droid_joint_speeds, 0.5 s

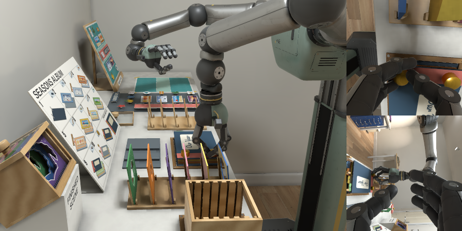R joints 89 33 -105 64 -58 96 17, 531 -91 229, -55 84 -1, -1 0 100, 20, tips 0 -20 145, 23 18 146, 0 18 147, -23 18 147. L joints 112 52 -125 119 -70 7 -30, 436 280 45, -6 0 -100, 100 -6 -6, 13, tips 0 12 143, 23 8 139, 0 -19 146, -23 -15 147. Torso joints 724. Base. Camera 628 1124 471, -9 -93 -35, -100 9 1

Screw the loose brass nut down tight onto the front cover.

[0.00, 0.00, 0.00, 0.00, 0.00, 0.00, 0.00, 0.84, 0.000, 0.000, 0.000, 0.000, 0.000, 0.000, 0.000, 0.000, 0.000, 0.000, 0.000, 0.000, 0.03, -0.09, -0.07, -0.01, 0.04, -0.01, -0.68, 1.00, 0.000, 0.000, 0.000, 0.000, 0.000, 0.000, 0.000, 0.000, 0.000, 0.000, 0.000, 0.000, 0.000, 0.000, 0.000, 0.000]
